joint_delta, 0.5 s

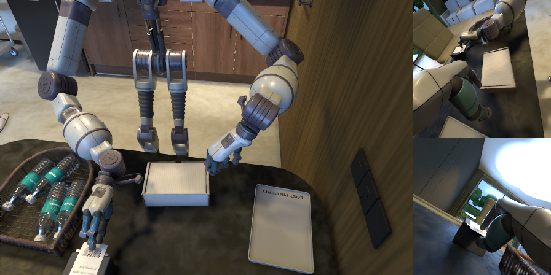R joints 52 18 -63 74 -46 -50 95, 883 -25 83, 72 -5 -69, 69 -5 72, 11, tips 21 36 153, 23 80 155, 9 55 93. L joints 42 51 -27 96 78 -80 -37, 632 352 168, -14 8 -99, -49 86 14, 42, tips 22 -15 153, 21 -102 155, 8 -54 93. Torso joints 538. Base. Camera 1261 336 910, -72 -5 -70, -7 100 0

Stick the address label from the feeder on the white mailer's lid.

R502499501496500503500492t500506500i501494500 L500500500500500500500501t500500500i500500500m500500500
